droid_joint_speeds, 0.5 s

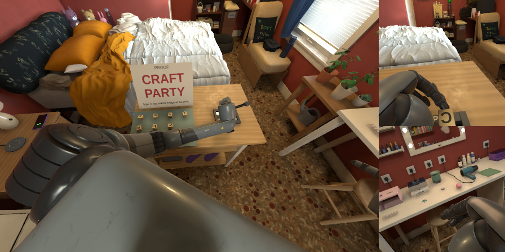R joints 5 137 -17 144 -130 65 10, 420 -409 1080, 76 -4 -65, -10 -99 -6, 96, tips 17 -13 122, 29 106 123, 6 107 125, -18 107 121. L joints 27 12 -43 77 -18 -61 111, 673 37 860, 40 -38 -83, -73 -68 -4, 11, tips 16 -28 123, 25 -67 125, 6 -45 64, -14 -42 57. Torso joints 708. Base. Head 27 58. Camera 112 32 1449, 48 25 -84, 46 -89 0

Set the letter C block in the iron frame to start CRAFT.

[0.01, 0.01, -0.01, 0.00, 0.01, -0.01, 0.00, 0.00, 0.000, 0.000, 0.000, 0.000, 0.000, 0.000, 0.000, 0.000, 0.000, 0.000, 0.000, 0.000, 0.09, 0.00, -0.09, -0.12, 0.04, 0.00, 0.13, 1.00, 0.000, 0.000, 0.000, 0.000, 0.000, 0.000, 0.000, 0.000, 0.000, 0.000, 0.000, 0.000, -0.003, 0.000, 0.000, 0.000, 0.00, 0.00]
